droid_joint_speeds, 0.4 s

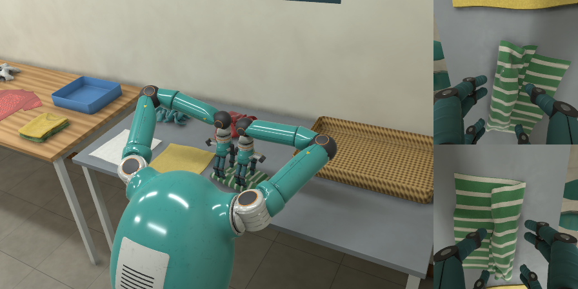R joints 127 56 -75 119 106 -89 -85, 399 -53 61, -3 1 -100, -100 4 3, 63, tips 0 -41 146, 12 40 147, -12 39 146. L joints 145 55 -98 116 -65 74 83, 410 48 63, -3 0 -100, 100 -3 -3, 64, tips 0 41 146, 12 -39 147, -12 -39 147. Torso joints 333. Base. Camera -777 -715 1153, 69 46 -56, 50 -86 -10

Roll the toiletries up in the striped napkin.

[0.02, 0.08, -0.06, -0.22, -0.01, -0.02, -0.12, 0.58, 0.000, 0.007, 0.000, 0.000, -0.008, 0.000, 0.000, -0.008, 0.000, -0.09, -0.07, 0.03, -0.37, -0.02, 0.12, -0.47, 0.58, 0.000, -0.007, -0.001, 0.000, 0.008, -0.001, 0.000, 0.008, -0.001, -0.001, 0.000, 0.000, 0.000]
